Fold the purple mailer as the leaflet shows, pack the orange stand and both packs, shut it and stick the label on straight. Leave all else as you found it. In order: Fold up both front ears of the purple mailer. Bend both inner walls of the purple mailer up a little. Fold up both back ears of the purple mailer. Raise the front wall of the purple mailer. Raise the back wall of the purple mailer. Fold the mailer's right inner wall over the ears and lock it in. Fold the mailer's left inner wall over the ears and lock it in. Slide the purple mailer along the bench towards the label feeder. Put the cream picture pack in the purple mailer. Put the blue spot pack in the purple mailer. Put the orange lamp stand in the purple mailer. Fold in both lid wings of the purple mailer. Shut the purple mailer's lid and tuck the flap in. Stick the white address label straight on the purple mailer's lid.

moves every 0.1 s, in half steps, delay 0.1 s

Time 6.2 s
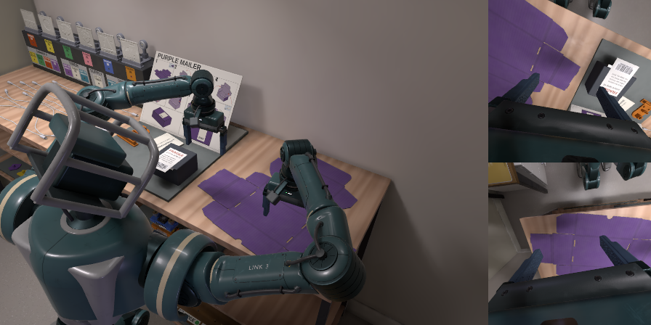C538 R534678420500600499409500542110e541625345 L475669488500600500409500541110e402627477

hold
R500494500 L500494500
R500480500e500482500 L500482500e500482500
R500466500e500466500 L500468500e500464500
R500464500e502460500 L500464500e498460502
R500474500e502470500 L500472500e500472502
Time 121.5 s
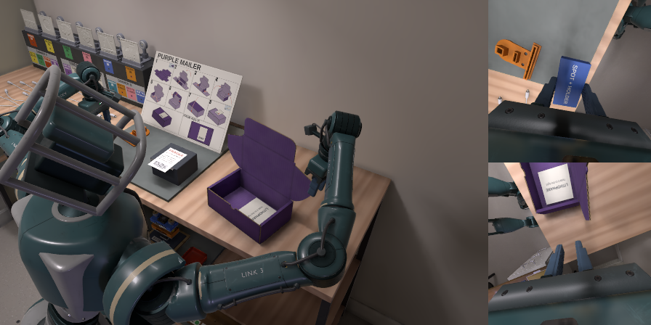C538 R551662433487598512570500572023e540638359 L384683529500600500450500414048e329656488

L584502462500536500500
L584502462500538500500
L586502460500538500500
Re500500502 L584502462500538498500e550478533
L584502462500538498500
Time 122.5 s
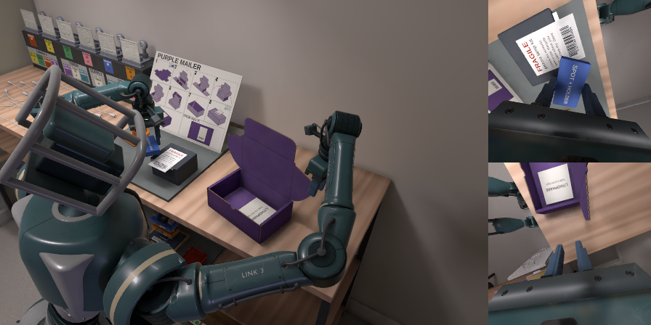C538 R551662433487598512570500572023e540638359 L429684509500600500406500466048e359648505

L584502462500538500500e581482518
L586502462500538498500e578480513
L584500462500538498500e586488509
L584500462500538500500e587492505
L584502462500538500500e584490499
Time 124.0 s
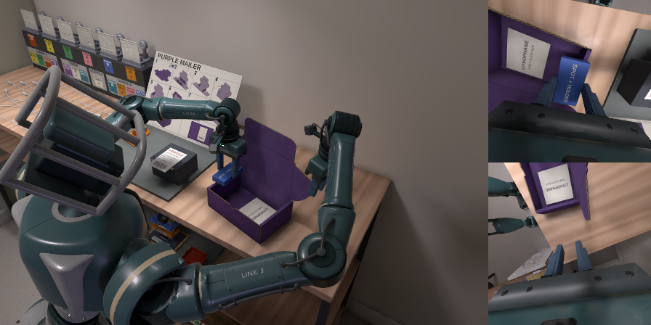C538 R551662433487598512570500572023e540638359 L496688478499600500424499565048e426644495

hold
L500500500
hold
hold
hold
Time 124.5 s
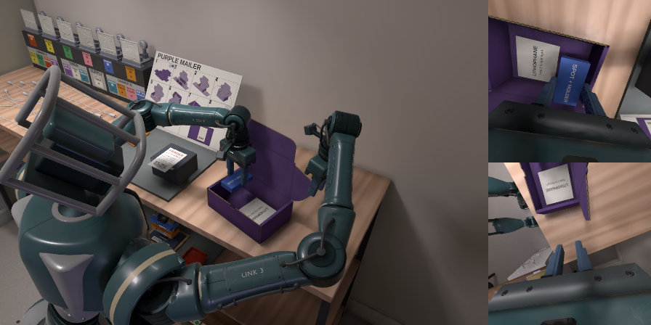C538 R551662433487598512570500572023e540638359 L500690476500600500428500570048e428645494

L496534501
L496570501
L496590501
L498582500
L500564500
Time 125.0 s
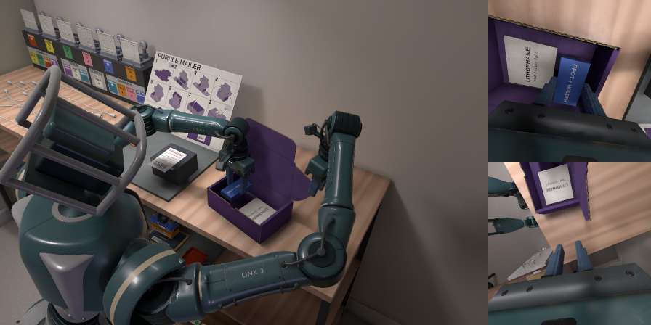C538 R551662433487598512570501571023e540638359 L499704477500600500428500570048e427653496

L500542500
L500520500
hold
hold
L500508500498500500508
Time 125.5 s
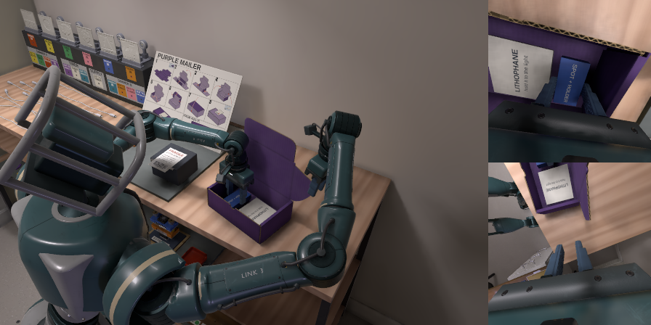C538 R551662433487598512570500572023e540638359 L499711477500600500428500570048e427655496

hold
hold
hold
hold
hold
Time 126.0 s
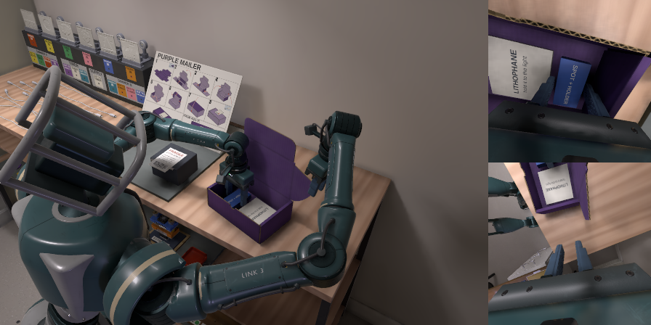C538 R551662433487598512570500571023e540638359 L499712477500600500428500570056e427656496

hold
L500454500
L498412500500498500466
L491400508502496500500
L477418519500492502500
L453448542500482502500e452470524
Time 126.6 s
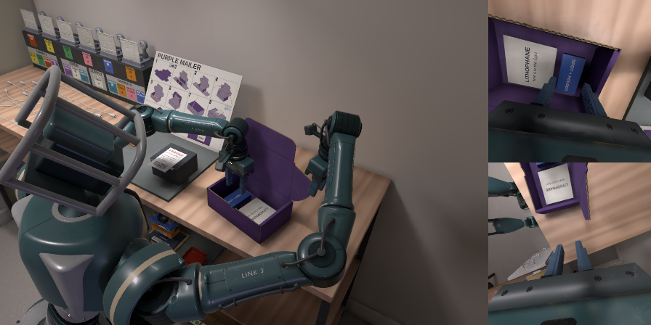C538 R551662433487598512570500572023e540638359 L498695478500600500427500568041e425647497

L431474561500470500500e428482537
L419490572500466500500
L419492572500466500500
L421492571500466502500
L419492572500464502500
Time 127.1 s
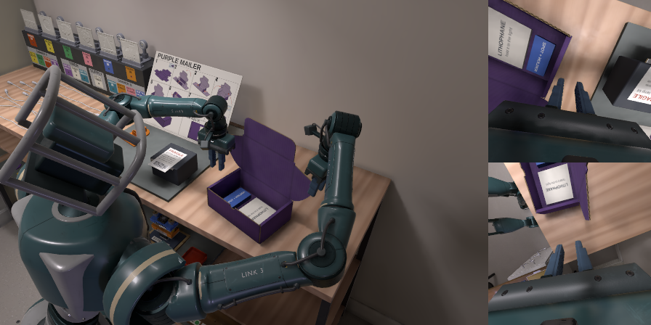C538 R551662433487598512570501572023e540638359 L481689492500600500413500549022e408645505

L419492572500464500500
L419490572500466500500
L419490572500466500500
L421490571500466502500
L421492571500466502500e430500498
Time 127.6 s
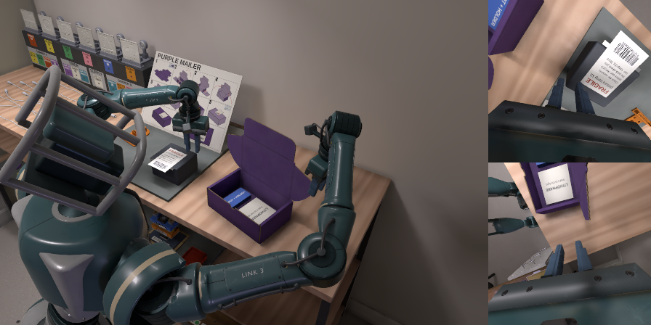C538 R551662433487598512570500572023e540638359 L457687513501600500401501515022e382647509

L419492572500466500500e434498495
L419492572500466500500e437500492
L419490572500466500500
L419490572500466502500
L419490572500466502500
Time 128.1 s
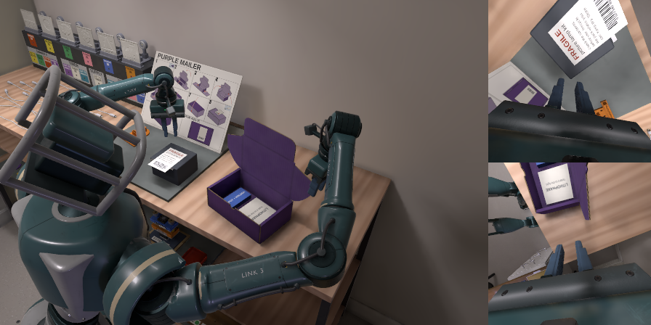C538 R551662433487598512570500572023e540638359 L437685530500600500401500486022e368647507

L419492572500466500500
L419492572500466500500
L421490571500466502500
L421492571500466502500
L424498567502466500500
